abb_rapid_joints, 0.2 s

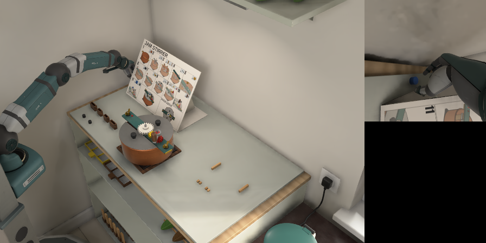R joints 5 66 47 24 -31, 857 -73 56, 15 -32 -94, 94 33 3, 24, tips 15 19 125, 16 74 126, 6 43 74. Torso joints 624. Base. Camera -647 -1158 1270, 68 37 -64, 45 -89 -4
MoveAbsJ [4.9,65.8,46.6,24.2,-30.8], vmax, fine, tool0;
g_MoveTo 24.4;
Set_thumb [15.4,19.3,124.8];
Set_index [15.6,74.0,125.5];
Set_middle [6.2,43.3,74.4];
Set_torso [624.5];
Set_base [0.0,0.0,0.0];

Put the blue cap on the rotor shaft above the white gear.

MoveAbsJ [4.9,67.6,46.0,23.1,-30.7], vmax, fine, tool0;
g_MoveTo 24.8;
Set_thumb [15.4,19.5,124.8];
Set_index [15.4,74.2,125.6];
Set_middle [6.1,44.1,74.0];
